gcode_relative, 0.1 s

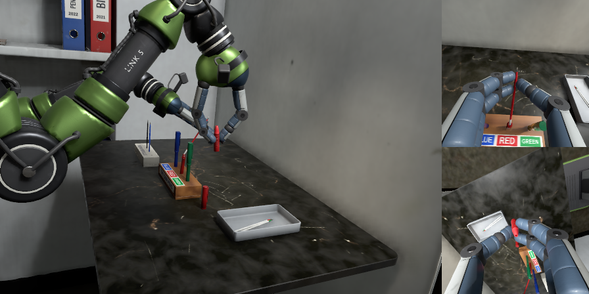R 548 -124 1000, 0 0 -100, -98 20 0, 0, tips 0 -10 145, 12 9 147, -12 5 145. L 613 194 939, 85 8 -52, 7 -100 -2, 1, tips 0 9 145, 12 -8 146, -12 -9 146. Base. Camera 347 -709 1161, 33 90 -29, 95 -31 9

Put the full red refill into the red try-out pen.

T2 G91 G1 X-4.0 Y-0.7 Z0.9 A0.4 B-2.2 C0.0 S0.0
